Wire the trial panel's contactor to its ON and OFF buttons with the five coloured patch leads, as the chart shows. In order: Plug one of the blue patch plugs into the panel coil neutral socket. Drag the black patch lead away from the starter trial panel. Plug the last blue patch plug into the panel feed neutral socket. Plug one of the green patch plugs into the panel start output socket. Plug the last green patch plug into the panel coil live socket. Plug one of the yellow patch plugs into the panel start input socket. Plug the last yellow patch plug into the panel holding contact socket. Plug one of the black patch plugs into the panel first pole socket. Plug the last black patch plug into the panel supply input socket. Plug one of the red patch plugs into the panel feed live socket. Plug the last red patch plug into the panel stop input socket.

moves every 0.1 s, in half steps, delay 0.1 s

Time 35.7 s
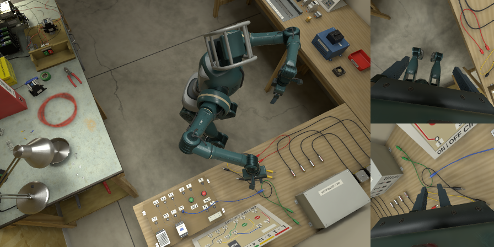C566 R603844316539590480408540501026e511780348 L633820437500600499466500406110e654783506

R514530488540534478500
R514530488542534480500
R516530488542532480500
R516530488542532484500
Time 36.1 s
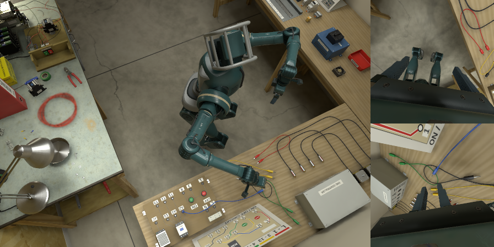C566 R606850314549587495418547533026e511787346 L633820437500600499466500406110e654783506

R516528486544532486500
R514528486546530489500
R514530488546528491500
R514532490548528493500
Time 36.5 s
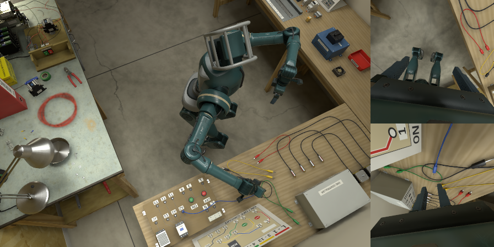C566 R609858310559579514437535570026e514798341 L633820437500600499466500406110e654783506

R514532492548528495500
R512536494546524499500
R512538498540520498500
R512538500528514498500
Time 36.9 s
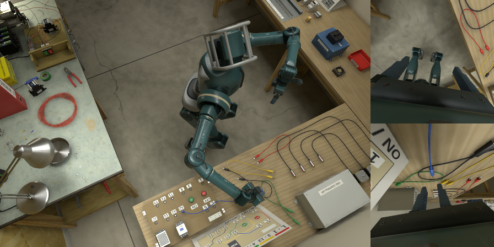C566 R612866309566570529453508588026e519808338 L633820436500600499466500406110e654783506

R508536502518508500500
R504528502510504500500
R504516500
R502506500
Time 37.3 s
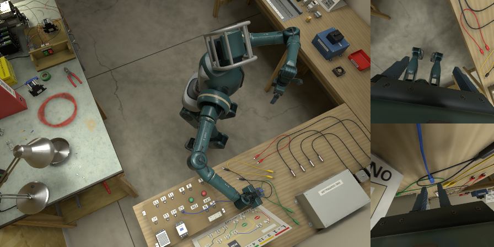C566 R613872309567567532457500590026e522813337 L633820437500600499466500406110e654783506

hold
R500500500
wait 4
R500502500
R502506500500498502500
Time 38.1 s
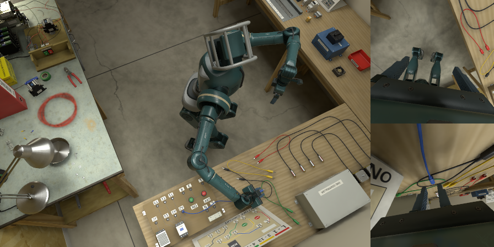C566 R614872309567567532457500590026e522813337 L633820437500600499466500406110e654783506

R504510500
R504510500500498500500
R502510502
R502510504
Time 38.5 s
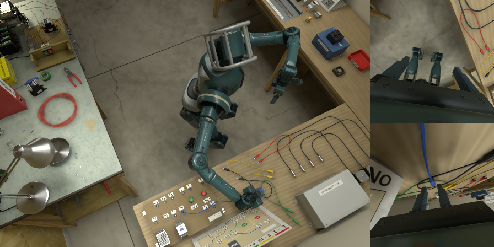C566 R614874309566567533455500589026e523815337 L633820437500600499466500406110e654783506

R502510504
R504510502
R504510502
R502510502
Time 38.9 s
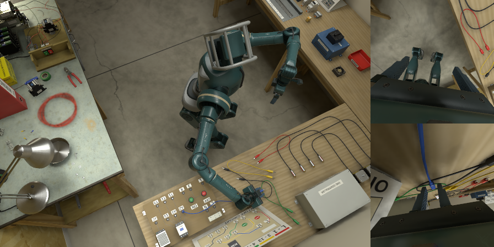C566 R615877310566567533455500589026e523816337 L633820437500600499466500406110e654783506

R502512504
R504512504
R502510504
R500500500
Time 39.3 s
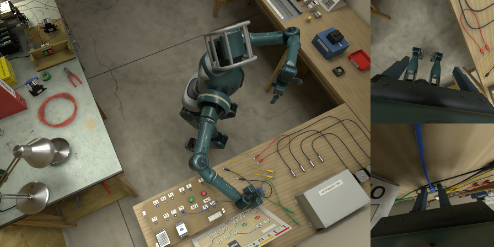C566 R615878311566567533455500589026e524818337 L633820437500600499466500406110e654783506

hold
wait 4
R500500500500500500474
hold
hold
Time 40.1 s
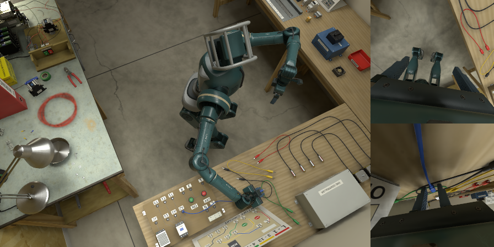C566 R616878311566567533455500589025e524818337 L633820437500600499466500406110e654783506

hold
hold
hold
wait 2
R494500498
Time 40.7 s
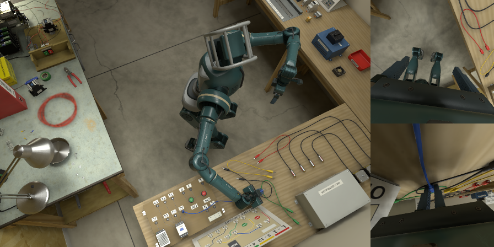C566 R615878311566567533455500589011e524818337 L633820437500600499466500406110e654783506

R484500496
R468500496
R456498494
R452498491
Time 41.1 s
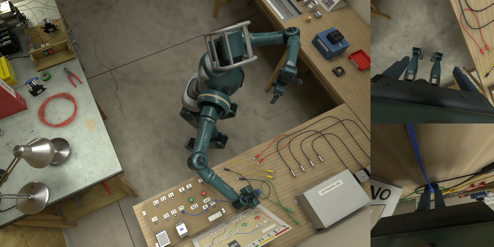C566 R610878310566567533455500590011e522815337 L633820437500600499466500406110e654783506

R450500489
R448500489
R446500491
R448500491
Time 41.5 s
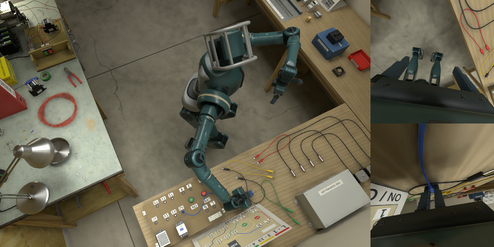C566 R597878307566567533455500589011e518805339 L633820437500600499466500406110e654783506

R448500491
R450500491
R454500491
R466500494
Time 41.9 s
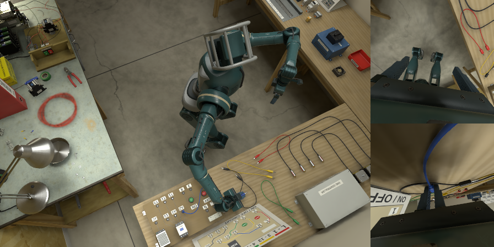C566 R586878305566567533455500589011e516800340 L633820437500600499466500406110e654783506

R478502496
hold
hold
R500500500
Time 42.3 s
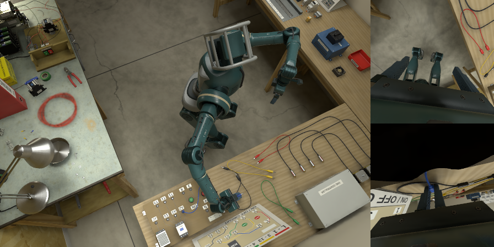C566 R584878305566567533455500589011e515800340 L633820437500600499466500406110e654783506

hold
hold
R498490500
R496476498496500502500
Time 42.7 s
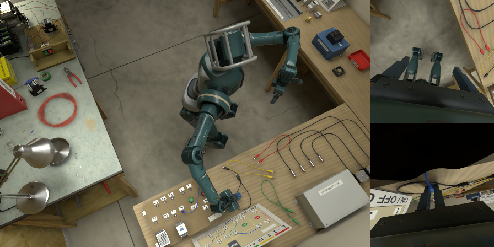C566 R583877305566567533455500589011e515799341 L633820436500600500466500406110e654783506

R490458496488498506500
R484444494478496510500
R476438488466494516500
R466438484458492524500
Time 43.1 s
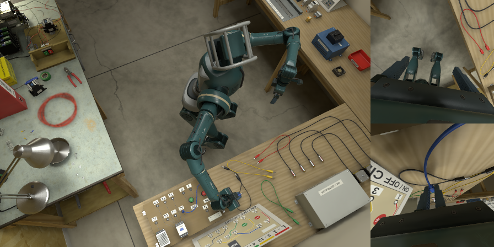C566 R581868304561575525453509588012e513791343 L633820436500600500466500406110e654783506

R458442482454490527500
R454448477454488529500
R448458475454488533500
R442464473456486538500
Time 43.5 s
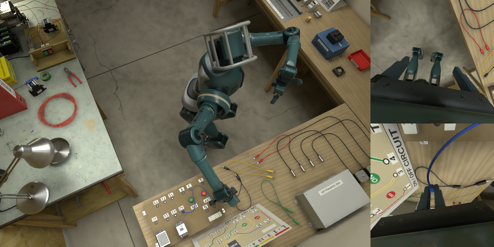C566 R570854298538592496440528575011e513767356 L633820436500600500466500406110e654783506

R438472471458486538500e542430542
R436480469460486540500
R434486469462486542500
R434494469464486544500e562462523
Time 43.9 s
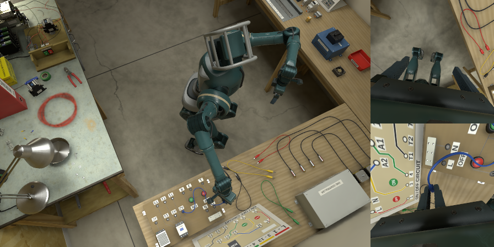C566 R556849292511594469424528558011e524753364 L633820437500600500466500406110e654783506

R438500471470488542500e562476511
R448506475476490538500e562486501
R452510477478492536500e554496495
R458518480480494532500e554506487
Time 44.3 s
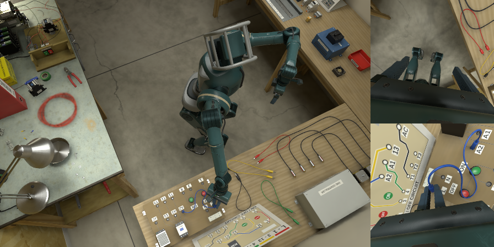C566 R545850287490587452413516547011e534750365 L633820437500600499466500406110e654783506

R462526482482494530500e564514479
R470534486486494528500e548522473
R480540490490496520500e504530466
R488536494492498512500e472528468
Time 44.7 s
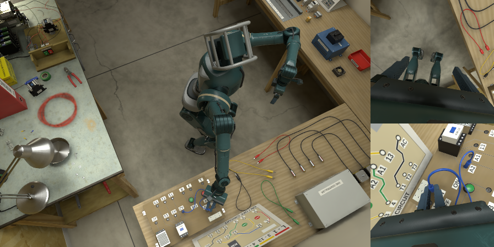C566 R537858284473576441409501542011e545755359 L633820437500600499466500406110e654783506

R496524496e468520480
R500512498e478512490
R502504500e490504496
Re498500500
